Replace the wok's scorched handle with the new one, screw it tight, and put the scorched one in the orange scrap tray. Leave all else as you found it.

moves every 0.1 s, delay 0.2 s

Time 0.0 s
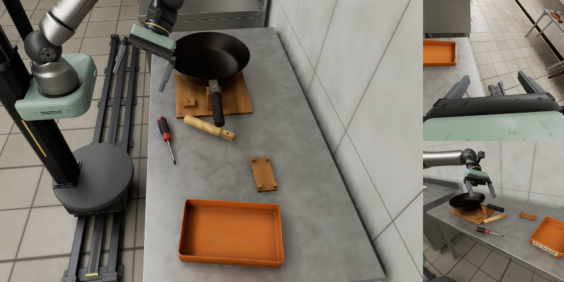C550 R455627405465564432407468517110e423594518

hold
B500495500
B500482500
B500466500
B500454501
B500450501
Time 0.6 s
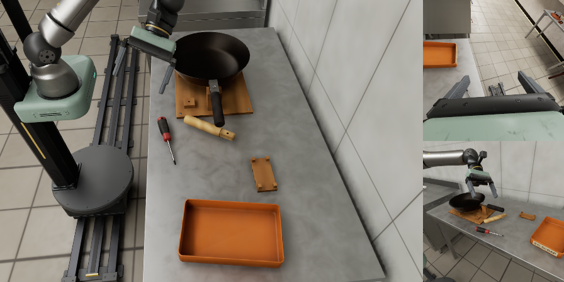C550 R456627400465564432407468517110e423594515

B500452501
B500461500
B500476500
B500492500
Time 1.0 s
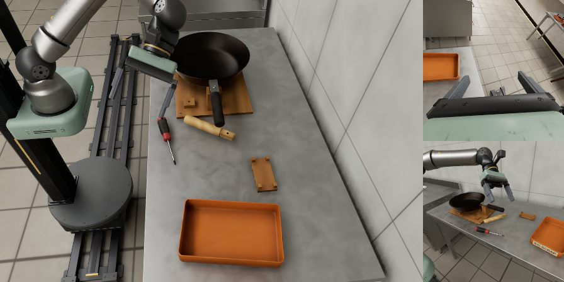C550 R458628377465564432407467517110e426594490

hold
hold
hold
hold
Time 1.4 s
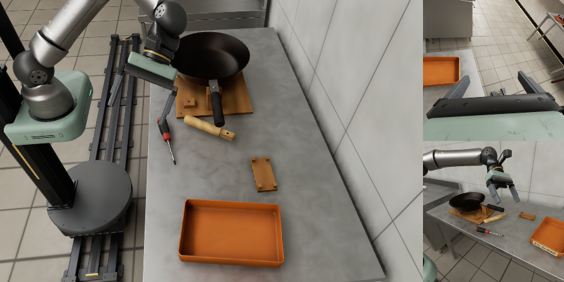C550 R459627375465564432407467517110e426594488

hold
R500506511501498498460
R500513523502495496460
R500519535502493495460e475495530
R500525544502491493473e468496537
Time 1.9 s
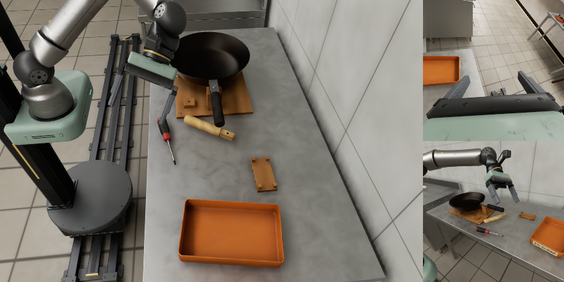C550 R459629377467565432406468516109e425594490

R500527550503490492500e462496538
R499528551503489492500e459497535
R501529551502489492500e458499533
R500528552501489492500e457502531
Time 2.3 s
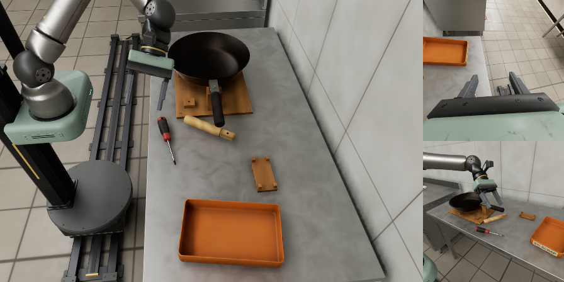C550 R459639395483570431402478502069e411591505

R500527551501489492500e457505528
R500527550501489492500e458507525
R500525546500490493500e462508522
R500522539500492494500e469509518
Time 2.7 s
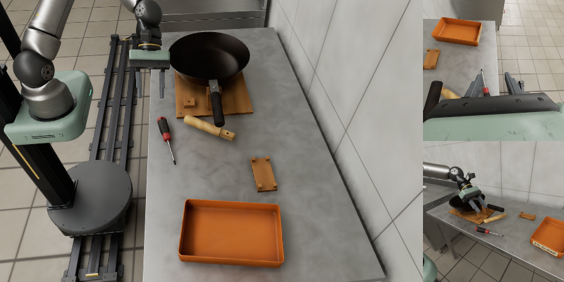C550 R459653421507572431402492482051e387593523

R500519525500495496500
R501516511500497498500
R501511503
R500506500
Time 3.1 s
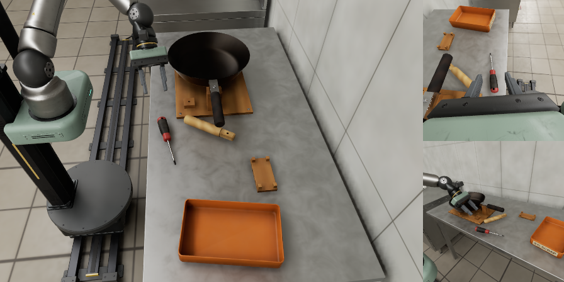C550 R459662435520570432404500472051e378597528

hold
hold
hold
R501514498
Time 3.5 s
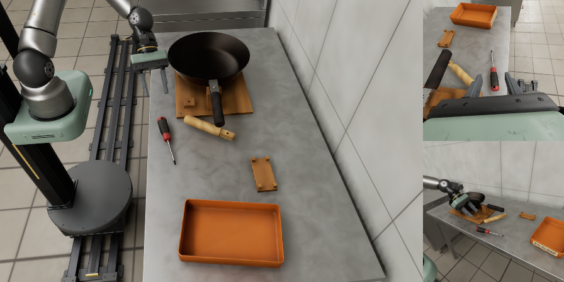C550 R459665436520571432404500471051e379597528

R502529496500499500500
R504539493e521508499
R503543493500498500500e526511498
R503545493e528511497
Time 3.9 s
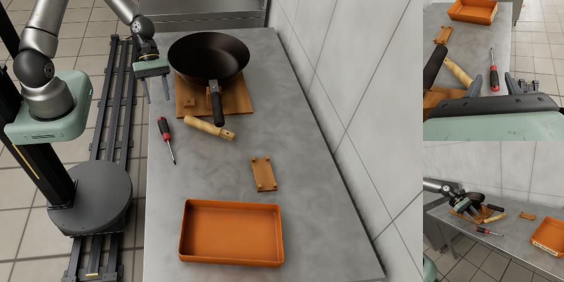C550 R460673434521571432404500470051e382598528

R503543493501498500500e529511496
R503536492e526509494
R503525492e521506493
R502514495e513503495
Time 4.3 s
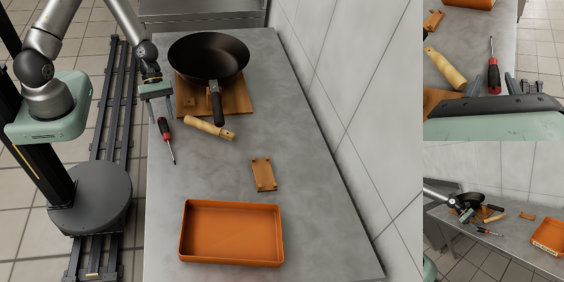C550 R462694430522571433405500468051e397605527

R501506498e506500497
Re501499499
hold
hold
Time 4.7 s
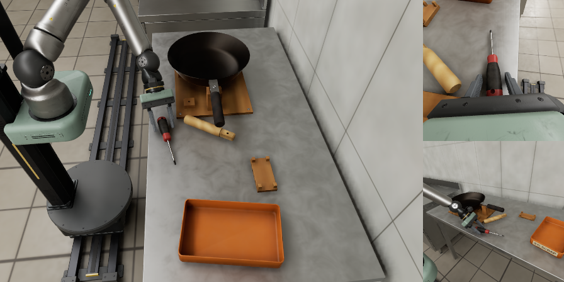C550 R462698429523571433405500468051e401606525

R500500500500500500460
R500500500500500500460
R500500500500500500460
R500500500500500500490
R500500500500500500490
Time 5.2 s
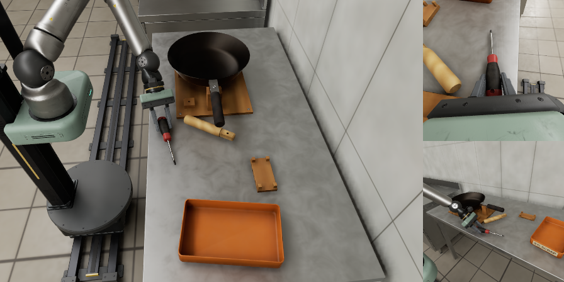C550 R462698429523571433405500468033e401606525

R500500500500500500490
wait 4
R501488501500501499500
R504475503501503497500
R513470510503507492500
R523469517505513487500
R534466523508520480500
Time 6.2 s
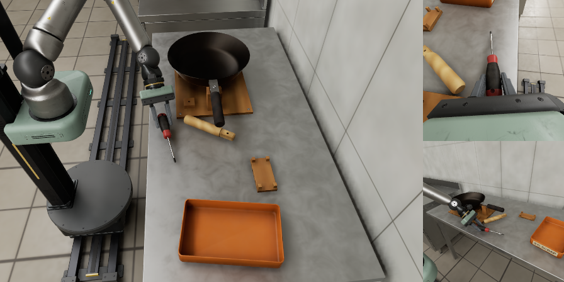C550 R463693430523571433405502470034e398604526

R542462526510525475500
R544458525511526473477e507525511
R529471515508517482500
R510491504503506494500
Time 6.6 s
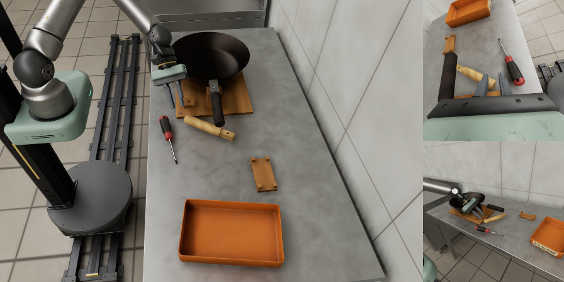C550 R477677439524572435405532500023e394609531

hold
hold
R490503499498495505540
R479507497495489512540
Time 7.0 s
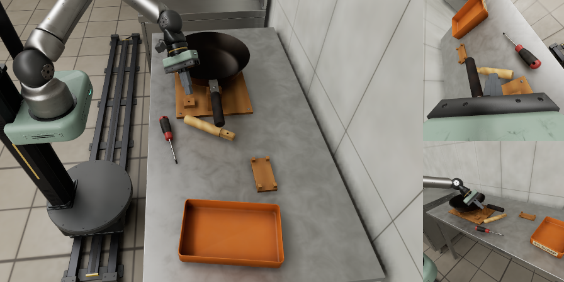C550 R485670443526572436413546517000e396613532

R468511495492484518535
R461514494491480522500e477485501
R461513494491479523500
R467512495492482520500
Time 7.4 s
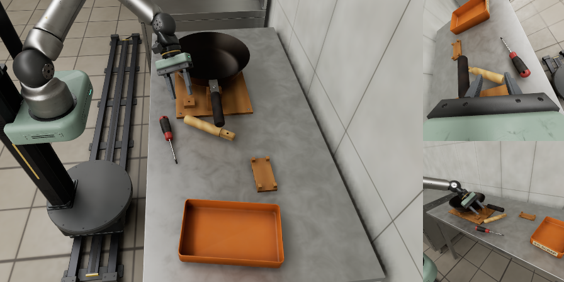C550 R474674441523572434404527496050e389607532

R478513495495489513500
R490512494498495507500
R498509495
R499505498
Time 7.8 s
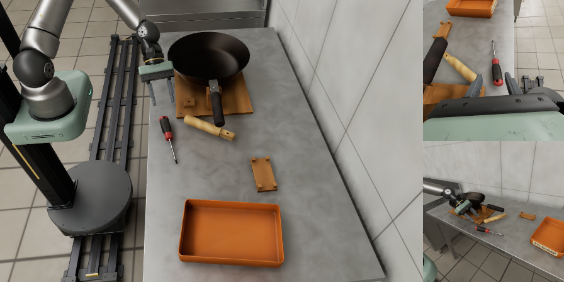C550 R461679439520571432404501472050e385603531

R500502500
hold
hold
hold
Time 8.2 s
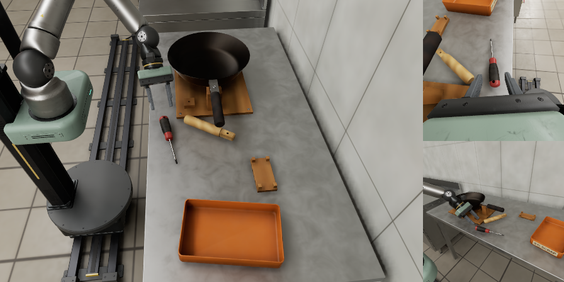C550 R461681438520571432404500472050e386603530

R501510496499499500500
R503520491
R504526487500498500500e523506495
R504529486
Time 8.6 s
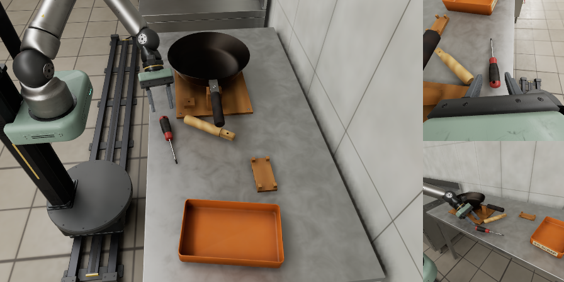C550 R462686436520570432404500471050e389605530

R503525488
R503519491
R502511495
R501505498
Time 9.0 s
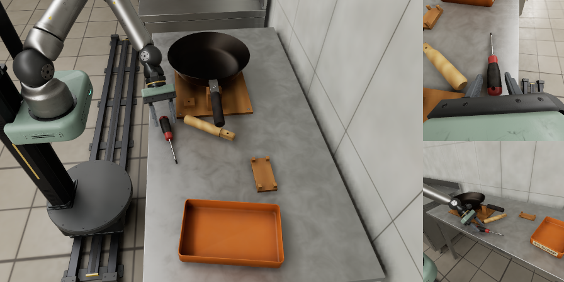C550 R463696431521571432405500470050e397607528

R500501499500499500500
R500500500
hold
hold
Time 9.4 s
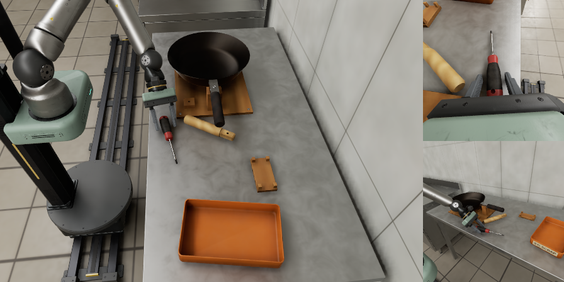C550 R464698430522570433405500469050e401607527

R500500500500500500460
R500500500500500500460
R500500500500500500460
R500500500500500500490
R500500500500500500490
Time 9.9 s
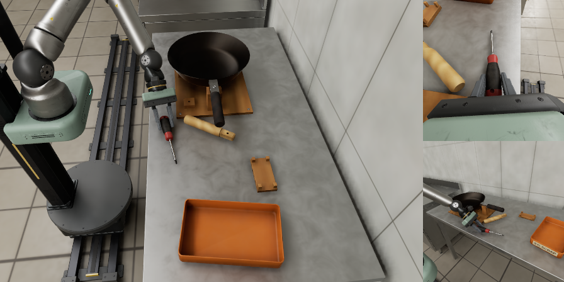C550 R464698430522571433405500469033e400607527

R500500500500500500490
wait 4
R501488501500501499500
R504476503501503497500
R512470509503507492500
R523469516505513486500e488508510
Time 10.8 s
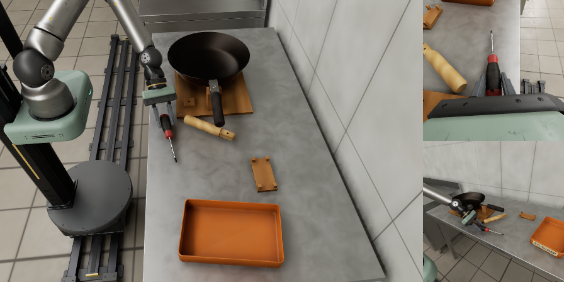C550 R464694431522571433405501470033e399606527

R534465523508520480500e493519514
R541461526510525475500e500523513
R544457524511527472500e508522508
R543453521512527472500e514519503
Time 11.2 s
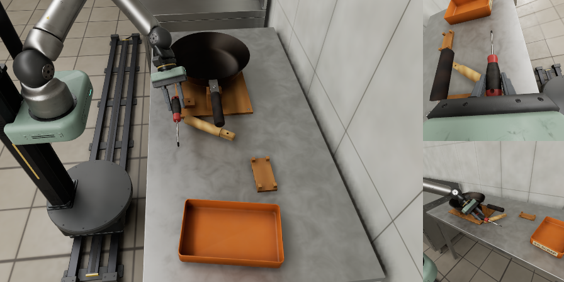C550 R478677440524572435405532501033e395611531

R541450516513528472500
R540448514513529470500
R537448511514531469500
R533448509516533468500e527505486
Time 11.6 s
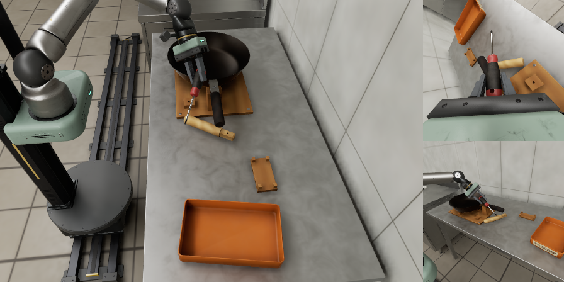C550 R497655448527573437438563547033e403617531

R527452506517535467500e524504486
R520457506518537466500e521501486
R512463505519537466500e515500489
R505471505520537467500e509502494
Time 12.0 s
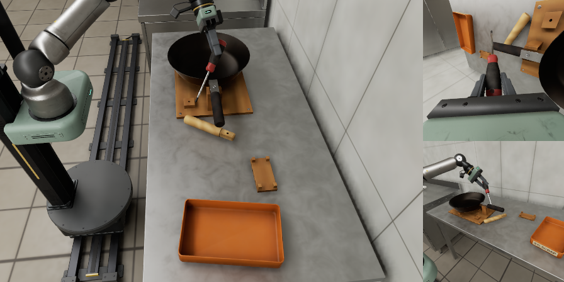C550 R509633452531574441507561579033e413619524

R496480507520537468500e501504501
R490488507519535470500e496507506
R489500507515526477500e495511509
R492512505510517486500
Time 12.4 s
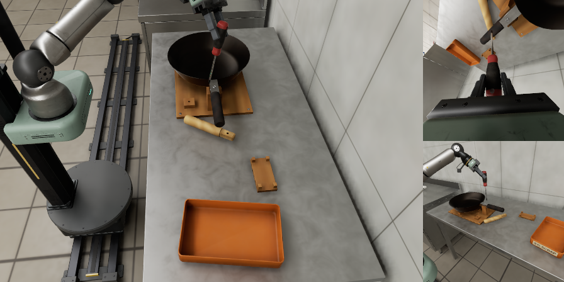C550 R508624455536575444571517568033e415620524

R496518503505509493500
R498518501
R499512500
R500506501500500500500
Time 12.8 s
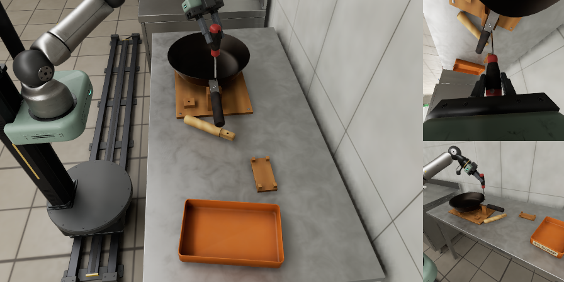C550 R506630456537575445583500556033e413626528

hold
R500500500
hold
hold
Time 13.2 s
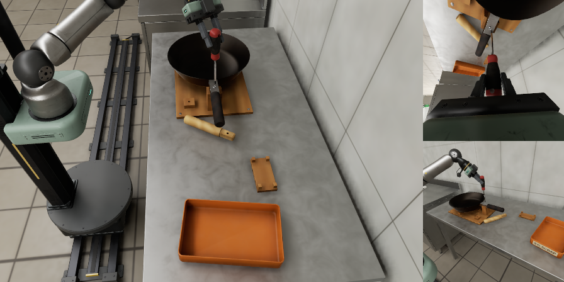C550 R506632456537575445583500556033e412627528

R500500500
R500502500499499501500
R500504500499498502500
R500505500
R500504500
R500504500
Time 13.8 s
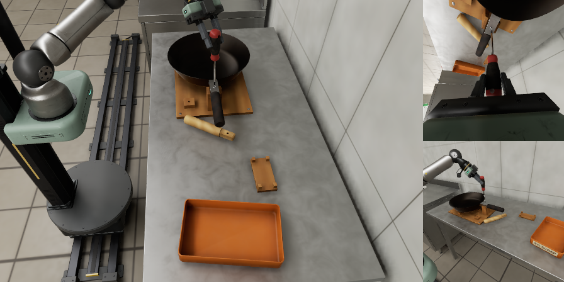C550 R506633456537575445582502558033e412627528

R500504500500498500500
R500504500500492500500
R501504501500485500500
R501505501500482501500
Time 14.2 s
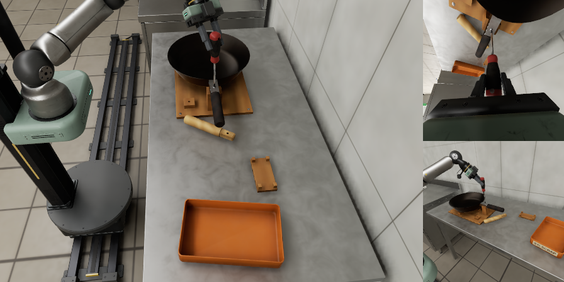C550 R506635456538575446581502559033e412627529

R501505501501481501500
R501505501501481501500
R501505501501481501500
R501505501501481502500
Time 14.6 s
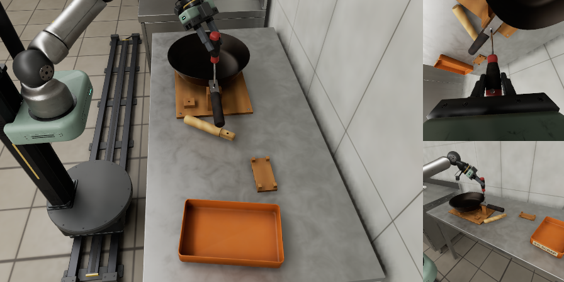C550 R506635457551574456564502577033e405620530

R501505501501482502500
R500505501500482502500
R500506501500481502500
R500505501501481502500
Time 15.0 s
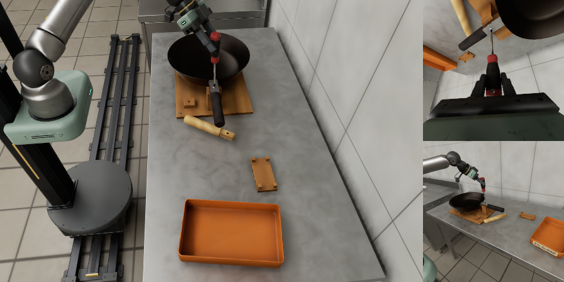C550 R507635457562574474536502593033e399605526

R500505501500481503500
R500506501500481502500
R499505501500481502500
R500505501500481502500
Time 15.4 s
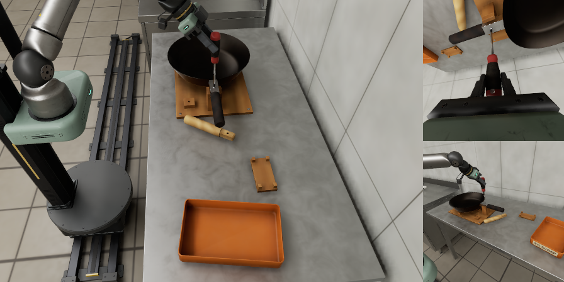C550 R507635457567574493508502600033e397592517

R500505501499481502500
R499506501499480502500
R499506501499480502500
R499506501499480502500
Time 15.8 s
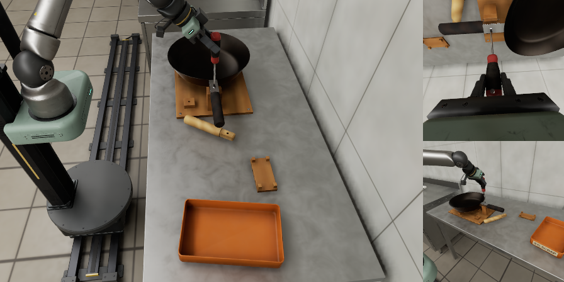C550 R507635458567574512481502598033e398583506

R499506501498480502500
R499505501498480502500
R499506500498480502500
R500506500498481502500
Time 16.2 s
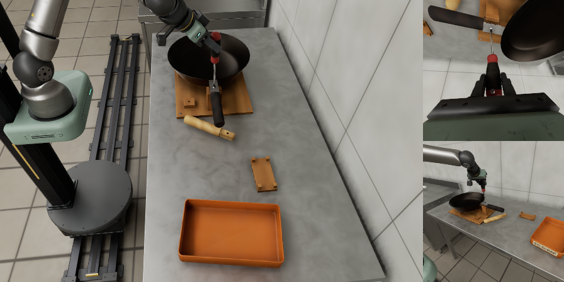C550 R506635458562574528457502590033e400579498

R500505500498481502500
R499506500498481501500
R499506500498481501500
R500505500498481501500
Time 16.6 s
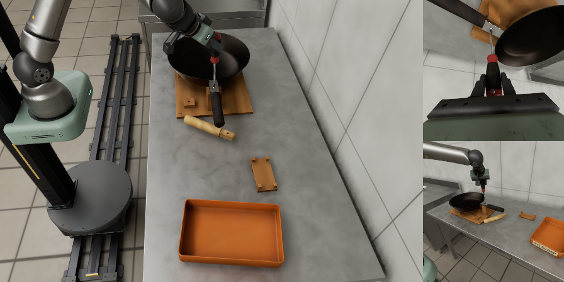C550 R506635459549574546430501571033e408577485

R500505500498482501500
R499505500498482500500
R500505500498481500500
R500505499498481500500
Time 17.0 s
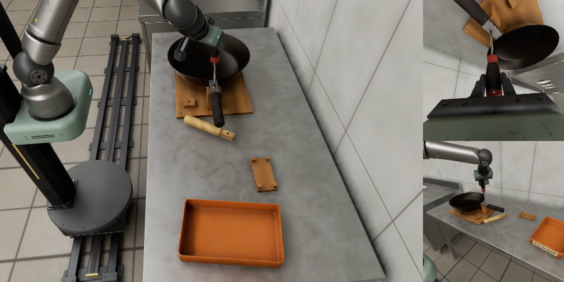C550 R506635459535574557414501552033e414579480

R500505499498483500500
R500505499498490499500
hold
R501505500498502500500
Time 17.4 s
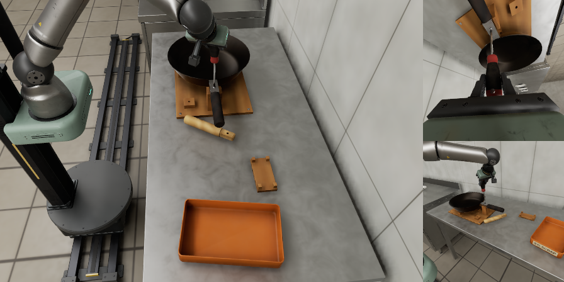C550 R505635459517574565403501524033e422583473

R502505500498506500500
R502505499498507500500
R502504499498506500500
hold
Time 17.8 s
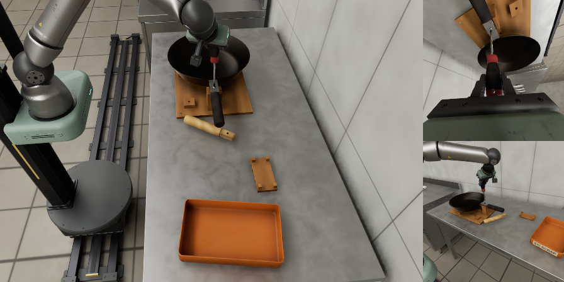C550 R505635459520574564404502529033e420581474

hold
R500500500
R499496501
R499487501
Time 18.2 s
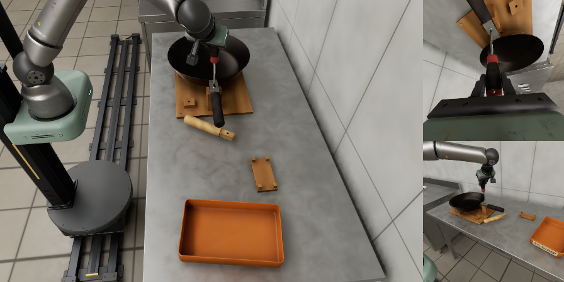C550 R505635459522574563405501532033e419581474

R498479500498500499500
R487479496489497497500e481489509
R474484492477494495500e466482519
R465500489469492495500e450474517
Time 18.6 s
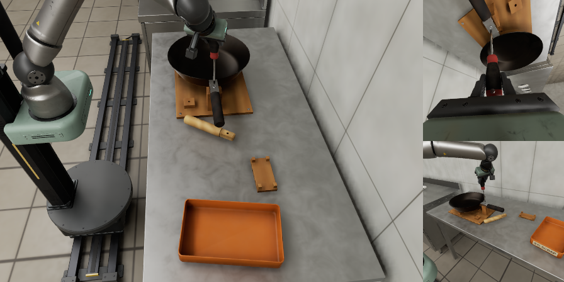C550 R504629459523577559405504532033e414578476

R461517484464491495500e438470506
R461529482462489496500e438475502
R463542481462489498500e453488514
R467552480465489500500e471502531
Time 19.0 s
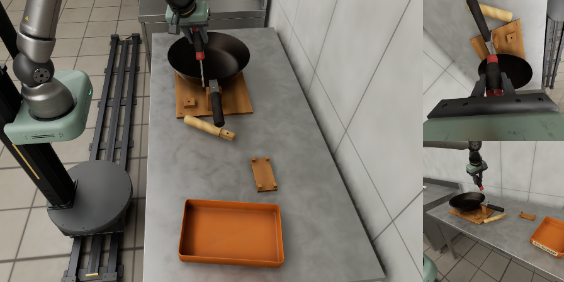C550 R489631453525595520404523513033e389566480

R471556480468490501500e486513541
R475556480471492502500e497521546
R477556480473493503500e507528548
R479556478475494503500e514534548
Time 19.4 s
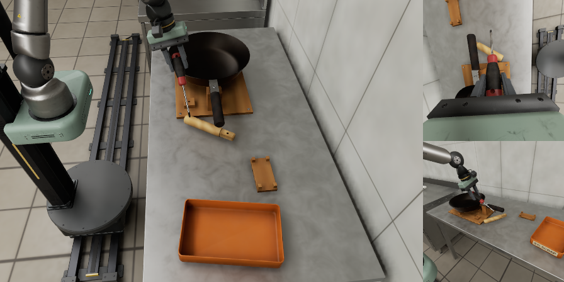C550 R475654445526593475404523485033e382570496

R480555476476494504500e521541546
R481551477479495504500e523545542
R485542481484497503500
R489532485488498503500
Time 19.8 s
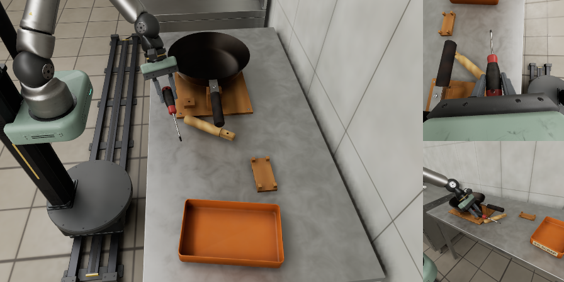C550 R466678435525580445405509470033e390587516

R494525491493499502500
R496521496496499501500
R498519498
R500516499
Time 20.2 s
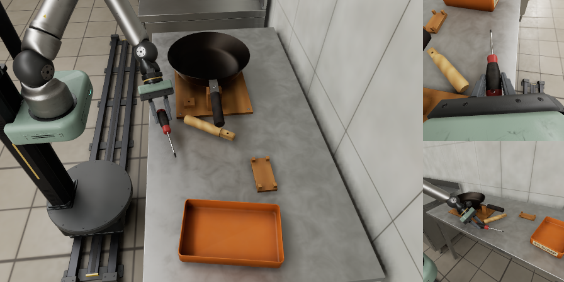C550 R462691430524571434406501467033e396598522

R500510500
R500504501
hold
hold
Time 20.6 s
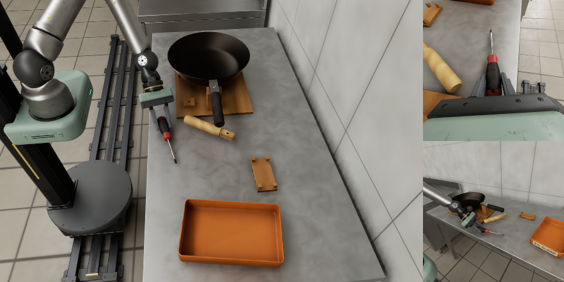C550 R462698429524571433406500466033e400602523

hold
R500500500500500500510
R500500500500500500508
hold
hold
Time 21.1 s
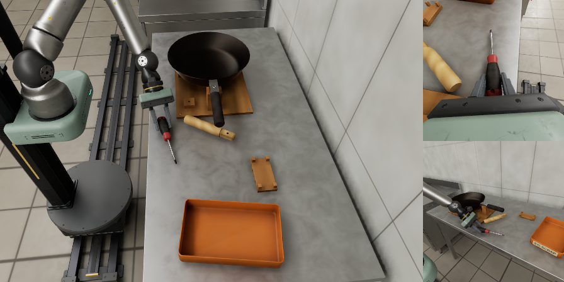C550 R462698429524571434406500466043e401602523

R499495501
R498485504
R499474508502505496500
R502467510507515488500
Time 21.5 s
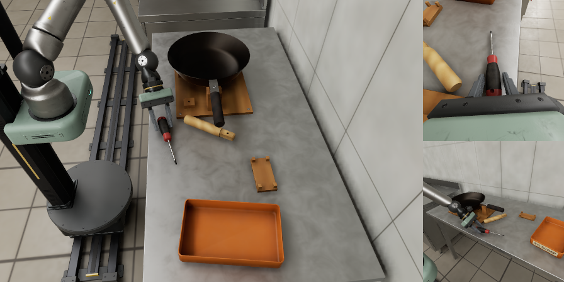C550 R462697429524571433406500466041e400601523

R506466510513525480500e481492502
R509471508517533475500e490498503
R512476507519538472500e499504504
R513480505519541472500
